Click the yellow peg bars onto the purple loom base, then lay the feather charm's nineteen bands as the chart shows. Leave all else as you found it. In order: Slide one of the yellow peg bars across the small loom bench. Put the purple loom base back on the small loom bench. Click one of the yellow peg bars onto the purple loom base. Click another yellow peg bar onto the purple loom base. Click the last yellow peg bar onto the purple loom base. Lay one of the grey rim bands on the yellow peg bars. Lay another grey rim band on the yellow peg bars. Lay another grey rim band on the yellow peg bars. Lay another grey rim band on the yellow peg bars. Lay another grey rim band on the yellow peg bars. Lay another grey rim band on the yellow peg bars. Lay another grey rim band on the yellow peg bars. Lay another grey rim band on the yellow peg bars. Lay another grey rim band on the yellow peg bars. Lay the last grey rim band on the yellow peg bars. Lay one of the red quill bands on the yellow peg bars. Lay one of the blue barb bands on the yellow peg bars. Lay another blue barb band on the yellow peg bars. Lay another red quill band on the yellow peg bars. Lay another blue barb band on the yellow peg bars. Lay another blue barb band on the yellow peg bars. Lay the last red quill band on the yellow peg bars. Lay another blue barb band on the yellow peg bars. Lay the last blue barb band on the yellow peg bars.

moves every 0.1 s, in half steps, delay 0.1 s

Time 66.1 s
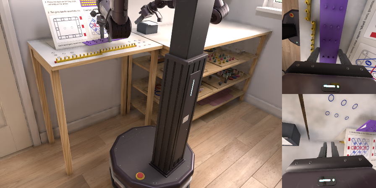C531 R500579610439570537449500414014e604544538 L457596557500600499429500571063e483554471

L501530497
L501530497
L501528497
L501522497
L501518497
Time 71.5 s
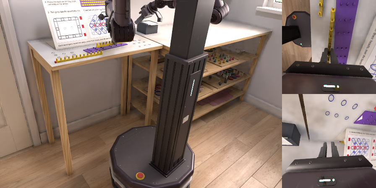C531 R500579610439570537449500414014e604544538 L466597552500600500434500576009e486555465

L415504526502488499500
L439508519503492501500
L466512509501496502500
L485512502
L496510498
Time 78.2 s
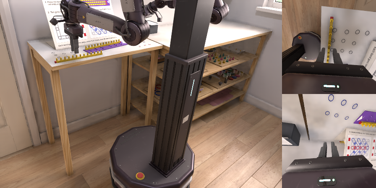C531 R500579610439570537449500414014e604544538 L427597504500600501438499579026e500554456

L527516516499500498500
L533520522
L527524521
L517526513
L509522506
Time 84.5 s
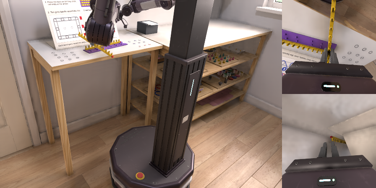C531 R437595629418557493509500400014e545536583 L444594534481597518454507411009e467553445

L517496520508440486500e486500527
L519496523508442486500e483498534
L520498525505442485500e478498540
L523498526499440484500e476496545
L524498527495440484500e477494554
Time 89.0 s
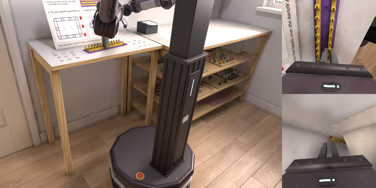C531 R437595629418557492509500400014e545536583 L457604550500600500571500429009e471553470

hold
hold
hold
L501506497
L501502497498500501515
L501500497500500500511
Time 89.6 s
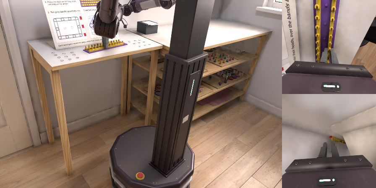C531 R436595629418557492509500400014e545536583 L457604550500600500571500429009e470553470

L501500497500500500500
hold
hold
hold
L501496497
R494502494 L501484497
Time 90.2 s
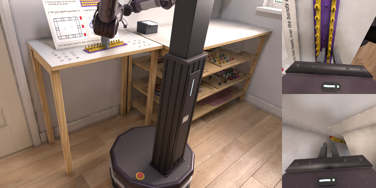C531 R437595629418557492509500400014e545536583 L457604550500600499571500429024e470553470

R485508491 L498470497501502502494
R473512484 L489460493500508504500
R467516481 L482458485501518509500
R470514481 L468468475503534517500
R476510484 L455484465503550524500
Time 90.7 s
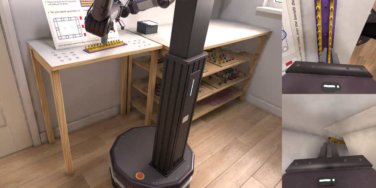C531 R430599626418557492510500400014e538534583 L454595548494600501563504422014e459551465

R484504486 L448492462501558528500
R492502486 L446492463502560529500
R497500492 L447492464503560528500
L449492463503560528500
L450492465505560530500
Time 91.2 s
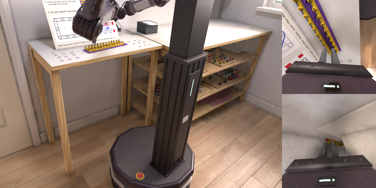C531 R427600624418557492509500400014e536533582 L439593539472595513509517402014e458550445

L448492466503560531500
L451492467503560531500
L451490467505558530500
L453492466503554528500
L457494468503552528500
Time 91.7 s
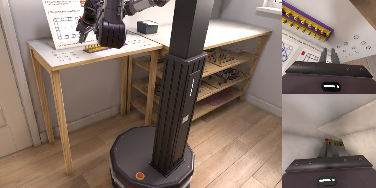C531 R427600624418557492509500400014e535533582 L425591530460584537450514414014e492550430

L461494470502550527500
L466496472502546522500
L475496478503536517500
L486498485502524511500e494504501
L496498493500512504500
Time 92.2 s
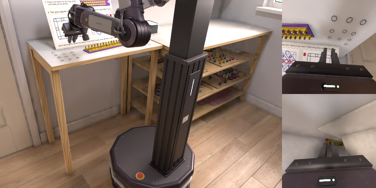C531 R427600624418557492509500400014e535533582 L416589523462575555419501442014e499549430

L502498499501504502500
hold
hold
hold
hold
hold
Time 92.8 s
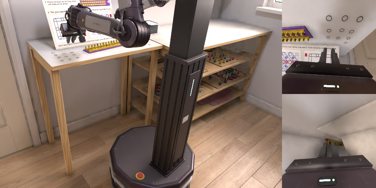C531 R427600624418557492509500400014e535533582 L415589523463574556417500445014e499549430

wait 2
R500498500
R496498498
R491498496
R489500497
R489498497
R492498498
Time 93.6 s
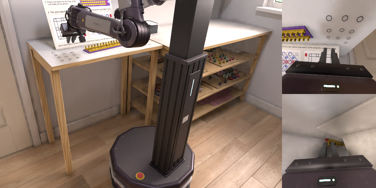C531 R424600624418557492509500400014e531530583 L415589523463574556417500445014e499549430

hold
hold
hold
R503498498500502500486
hold
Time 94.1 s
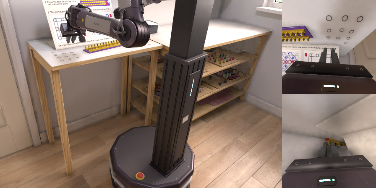C531 R423601624418557492509500400014e530530583 L415589523463574556417500445014e499549430

hold
R502496496
hold
hold
hold
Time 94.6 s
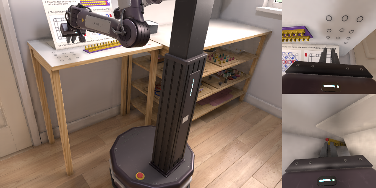C531 R423601624418557493509500400008e530530582 L415589523463574556417500445014e499549430

hold
R509494499
R515492502
R521488508501502502500
R525484510
R530484510498504501500
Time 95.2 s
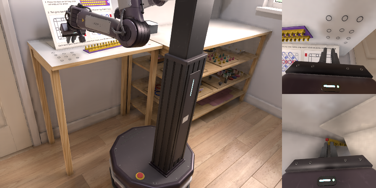C531 R427599626418557494508501400008e536534582 L415589523463574556417500445014e499549430

R531486509498506501500
R537490507500506500500
R545490508500508500500
R551494506500510500500
R552494508501512502500
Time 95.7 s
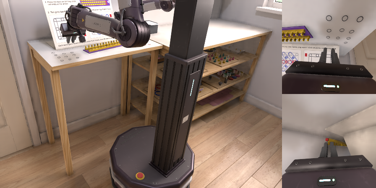C531 R438597629418557500500500400008e549541579 L415589523463574556417500445014e499549430

R551494506501512502500
R546494507500510500500
R534496505500508500500
R521496504
R509498499
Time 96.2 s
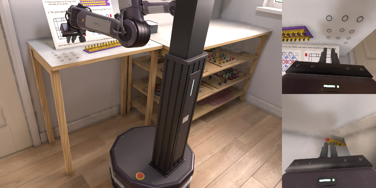C531 R448596630418557507492500400008e560545575 L415589523463574556417500445014e499549430

hold
hold
hold
R515498498500506500500
R532498499500510500500
R550498497498516501500e539518464
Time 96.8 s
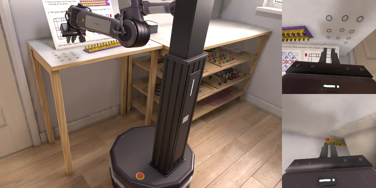C531 R451596630418557509489500401008e564546573 L415589523463574556417500445014e499549430

R563498499498520501500
R567498498500522500500
R567498501501522502500
R566500499501520502500
R567500501500520500500
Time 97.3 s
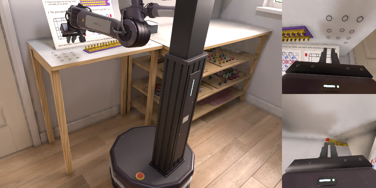C531 R468596631421556524470499404008e578550560 L415589523463574556417500445014e499549430

R567498501500522500500
R567498501500522500500
R566500497500522500500
R567502494500522500500
R564504493500524500500
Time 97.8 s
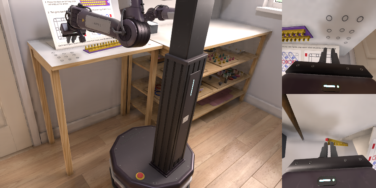C531 R486596631428557540451499413008e591550547 L415589523463574556417500445014e499549430

R559506492500522500500
R546508490503518501500
R532510492503514501500
R522512494500510500500
R511514495
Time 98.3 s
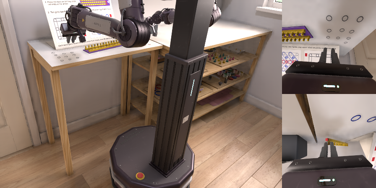C531 R499598629436556552437500422008e595549536 L415589523463574556417500445014e499549430

R505512497500502500500
R502508499500500500514
R502504499500500500507
hold
hold
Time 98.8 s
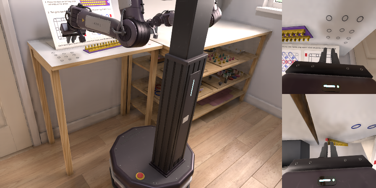C531 R500601628437557553436500423008e595549536 L415589523463574556417500445014e499549430

hold
hold
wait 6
R499498498
hold
hold
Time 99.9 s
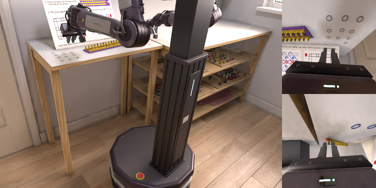C531 R500601628437557553436500423015e595549536 L415589523463574556417500445014e499549430

hold
R502488499
R499476498497502499510
R494468501489508497500
R487466501476516496500
R479474504461528494500
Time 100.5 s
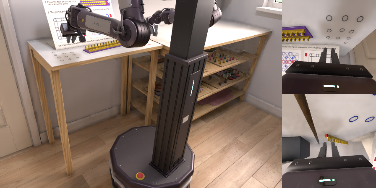C531 R499596629440561552433496426016e593550537 L415589523463574556417500445014e499549430

R473482502450536491500
R474486504448542492500
R476488503450546496500
R482492502457552499500
R487494501465556500500
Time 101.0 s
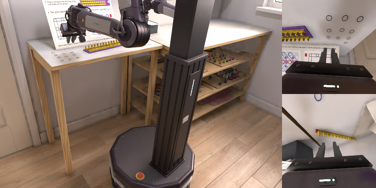C531 R492591630460584538410473464025e567555541 L415589523463574556417500445014e499549430

R492498503471560502500
R495498503473564502500
R496500505474566504500
R496500505474564504500
R494500501476564503500
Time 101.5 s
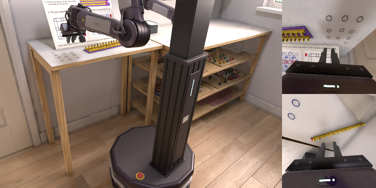C531 R490591631478593531409469529025e559555547 L415589523463574556417500445014e499549430

R493498500476564503500
R494498501476564503500
R493498500476566503500
R493498500476566503500
R490498499477564505500
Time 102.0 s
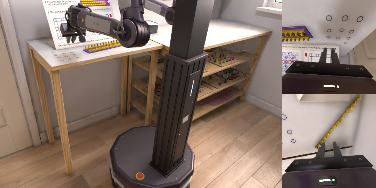C531 R487591632491598517447480582025e550552556 L415589523463574556417500445014e499549430

R480500498478560502500
R470500497481556500500
R457500496485552495500
R448504492489546493500
R456506494493532493500
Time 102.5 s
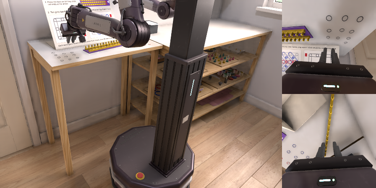C531 R479592632497600503498497600025e538545565 L415589523463574556417500445014e499549430

R471508495495520496500
R488504496497510499500
R499500498500502500500
hold
hold
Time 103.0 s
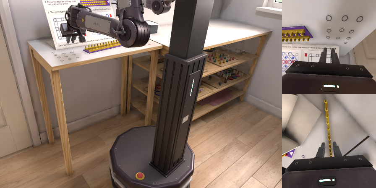C531 R473594631500600499512501599025e534543567 L415589523463574556417500445014e499549430

hold
R504510500
R504520500
R504526500501498502500
R503526501
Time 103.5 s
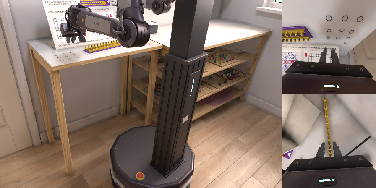C531 R474598631500600500511500599025e534543566 L415589523463574556417500445014e499549430

R503524498
R502516499
R502508499
hold
hold
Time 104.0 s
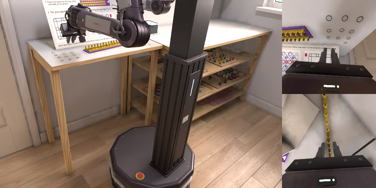C531 R474602631500600500511500599025e533543565 L415589523463574556417500445014e499549430

R503498501500500500475
hold
R502498499
hold
hold
hold
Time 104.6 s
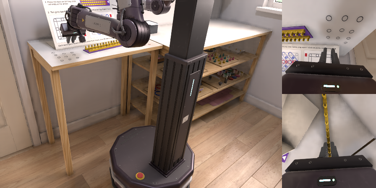C531 R474602631500600500511500599009e533543565 L415589523463574556417500445014e499549430

hold
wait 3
R506488501
R513478502
R537476496500504500500
R561478488500506500500
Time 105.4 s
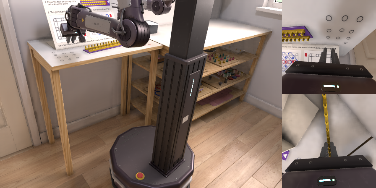C531 R477598631500600500512500599008e536545564 L415590523463574556417500445014e499549430

R575480477
R577484464500502500500
R574490449
R569492434499498498500e576526451
R567492421499494498500
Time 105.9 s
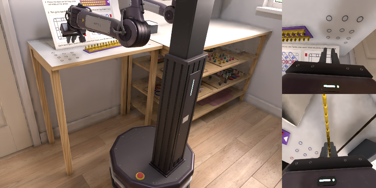C531 R497594620499600501514499599008e556553555 L415589523463574556417500445014e499549430

R565492415499492498500
R560494414499490498500
R552494416500488500500
R532494422498480501500
R505496429497468499500
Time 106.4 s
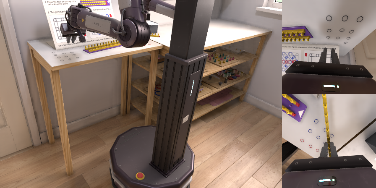C531 R511592597499600501502499600008e577554539 L415589523463574556417500445014e499549430

R478496438499456498500
R458494444500448500500
R446492447500444500500
R440492445500444500500
R439496446498452501500
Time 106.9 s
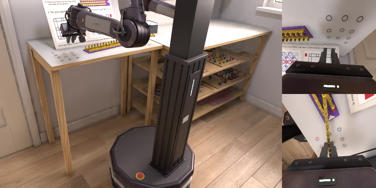C531 R500591582500600501454499589008e576554540 L415589523463574556417500445014e499549430

R435496448498460501500
R429496450500472500500
R424498453501482502500
R421498455499490503500
R419498453498494501500
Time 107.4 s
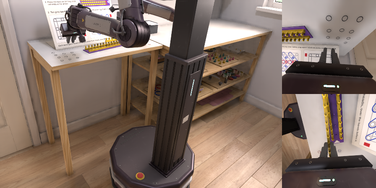C531 R479591568500600500434500575008e563555544 L415589523463574556417500445014e499549430

R419498453498494501500
R423498456499494503500
R433500459501494502500
R447506467
R471510483498498501500
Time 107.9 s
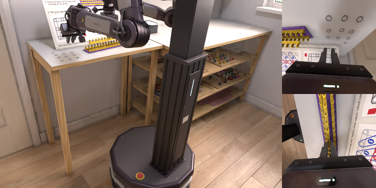C531 R459591557500600501430500572008e546553544 L415589522463574556417500445014e499549430

R492510495
R503506501
hold
L503498501
hold
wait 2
